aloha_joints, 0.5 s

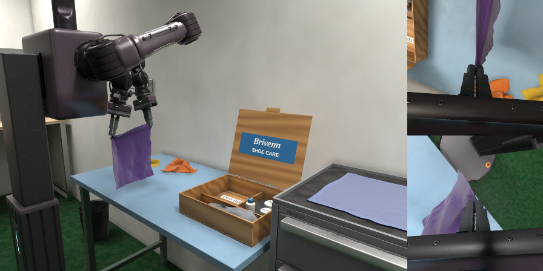R joints 113 12 -105 134 -56 18 155, 203 15 293, -22 9 -97, -83 50 24, 2. L joints 95 40 -94 117 -72 5 -3, 414 55 297, 3 -27 -96, -14 95 -27, 2. Torso joints 862. Base. Camera -363 -1035 523, 71 68 -21, 69 -72 0
[1.660, 0.697, -1.640, 2.045, -1.254, 0.084, -0.057, 0.02, 1.974, 0.207, -1.833, 2.340, -0.971, 0.305, 2.698, 0.02, 0.862, 0.000, 0.000, 0.000]

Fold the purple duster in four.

[1.654, 0.641, -1.659, 2.041, -1.245, 0.084, -0.156, 0.00, 1.943, 0.123, -1.815, 2.306, -0.960, 0.302, 2.748, 0.00, 0.860, 0.000, 0.000, 0.000]
